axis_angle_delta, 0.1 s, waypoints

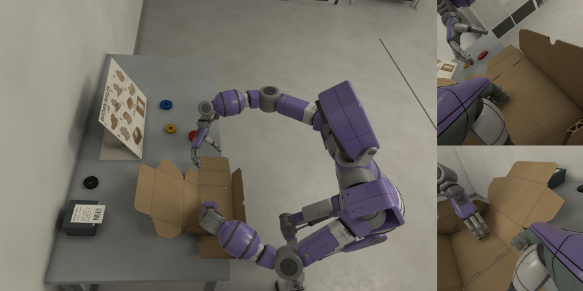R 565 -202 880, -53 42 -74, 77 61 -21, 96, tips 15 -12 123, 21 106 124, 4 107 125, -13 107 121. L 559 57 796, 2 -2 -100, -2 100 -2, 96, tips 16 12 123, 21 -106 124, 4 -106 125, -13 -107 122. Base. Camera 684 690 2054, -11 -63 -77, -99 4 11

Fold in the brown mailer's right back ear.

right position: 2.9 -1.0 -0.1; rotation: 0.25 0.61 -0.75 28.1; thumb: 0.0 0.0 0.0; index: 0.0 0.0 0.0; middle: 0.0 -0.1 0.0; ring: -0.1 -0.1 0.0
left position: -0.1 0.2 -1.3; rotation: 0.94 0.32 0.12 3.2; thumb: 0.0 0.0 0.0; index: 0.0 0.1 0.0; middle: -0.2 -0.1 0.2; ring: 0.0 -0.1 -0.1
base: 0.0 -0.1 0.0
